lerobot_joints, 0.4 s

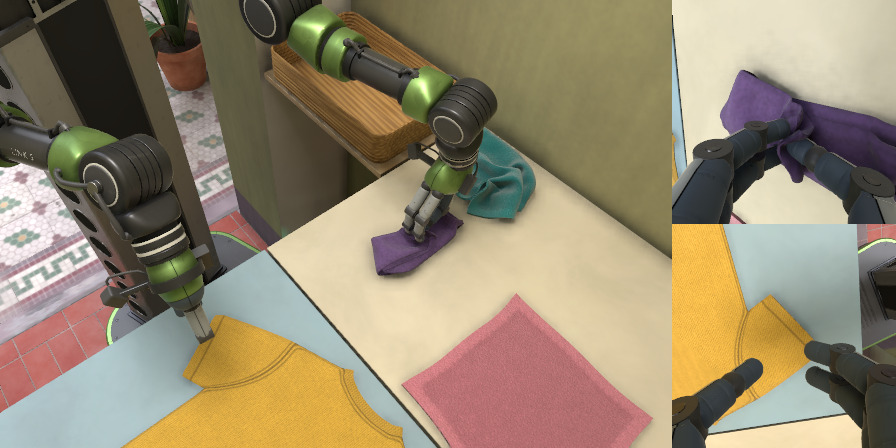R joints -7 -30 128 -23 -64 -144, 332 -228 112, 1 -1 -100, -91 42 -1, 33, tips 0 -26 146, 12 24 146, -12 24 147. L joints -6 8 82 -10 -88 -99, 498 126 36, -13 -49 -86, 23 83 -51, 0, tips 0 10 144, 12 -4 147, -12 -4 147. Torso joints 746. Base. Camera 683 -412 776, -33 51 -79, 84 54 0
{"right_j1.pos": -7.4, "right_j2.pos": -30.3, "right_j3.pos": 127.9, "right_j4.pos": -22.8, "right_j5.pos": -63.8, "right_j6.pos": -143.9, "right_grip.pos": 26, "right_thumb_x.pos": 0.0, "right_thumb_y.pos": -25.5, "right_thumb_z.pos": 145.6, "right_index_x.pos": 11.5, "right_index_y.pos": 24.3, "right_index_z.pos": 146.4, "right_middle_x.pos": -11.5, "right_middle_y.pos": 24.3, "right_middle_z.pos": 146.6, "left_j1.pos": -6.0, "left_j2.pos": 8.2, "left_j3.pos": 81.6, "left_j4.pos": -9.5, "left_j5.pos": -88.2, "left_j6.pos": -99.0, "left_grip.pos": 0, "left_thumb_x.pos": 0.0, "left_thumb_y.pos": 10.2, "left_thumb_z.pos": 144.3, "left_index_x.pos": 11.5, "left_index_y.pos": -3.7, "left_index_z.pos": 147.0, "left_middle_x.pos": -11.5, "left_middle_y.pos": -4.2, "left_middle_z.pos": 146.6, "t1.pos": 745.6, "forward.pos": 0.0, "left.pos": 0.0, "turn_left.pos": 0.0}

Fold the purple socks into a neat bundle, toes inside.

{"right_j1.pos": -7.4, "right_j2.pos": -30.4, "right_j3.pos": 127.9, "right_j4.pos": -22.8, "right_j5.pos": -63.7, "right_j6.pos": -143.9, "right_grip.pos": 26, "right_thumb_x.pos": 0.0, "right_thumb_y.pos": -25.1, "right_thumb_z.pos": 145.5, "right_index_x.pos": 11.5, "right_index_y.pos": 24.2, "right_index_z.pos": 146.3, "right_middle_x.pos": -11.5, "right_middle_y.pos": 24.5, "right_middle_z.pos": 146.5, "left_j1.pos": -5.9, "left_j2.pos": 8.2, "left_j3.pos": 81.5, "left_j4.pos": -9.7, "left_j5.pos": -88.0, "left_j6.pos": -99.0, "left_grip.pos": 8, "left_thumb_x.pos": 0.0, "left_thumb_y.pos": 19.2, "left_thumb_z.pos": 144.7, "left_index_x.pos": 11.5, "left_index_y.pos": -17.2, "left_index_z.pos": 146.5, "left_middle_x.pos": -11.5, "left_middle_y.pos": -17.4, "left_middle_z.pos": 146.1, "t1.pos": 745.6, "forward.pos": 0.0, "left.pos": -0.2, "turn_left.pos": 0.0}
